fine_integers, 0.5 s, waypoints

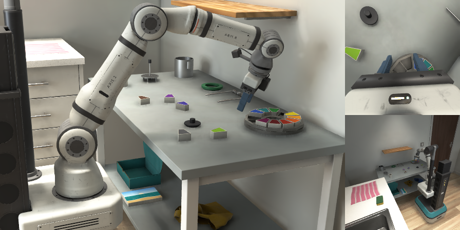R 604 -41 77, -9 39 -92, 76 62 19, 59. Base. Camera -192 -1280 498, 38 87 -31, 92 -40 1
60442,-4121,7690,-11854,-25976,-4677,5901,0,0,0

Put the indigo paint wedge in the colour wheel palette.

55395,5897,10169,-5384,-32044,-4577,5901,-19,0,0
